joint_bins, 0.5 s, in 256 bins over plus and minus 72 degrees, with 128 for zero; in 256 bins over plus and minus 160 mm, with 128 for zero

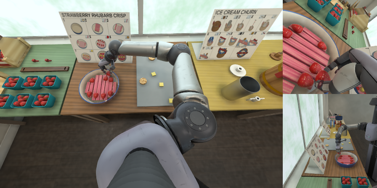R joints 83 37 89 91 -87 -49 0, 529 13 79, -13 7 -99, 60 80 -2, 16, tips 14 15 105, 13 50 106, 6 37 57, -8 35 50. Torso joints 719. Base. Head -26 67. Camera 104 -27 587, 35 -17 -92, -44 -90 0

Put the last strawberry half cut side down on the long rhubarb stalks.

126 105 133 100 140 120 104 3 128 128 128 128 128 128 128 128 128 128 128 128 128 128 128 128 128 128
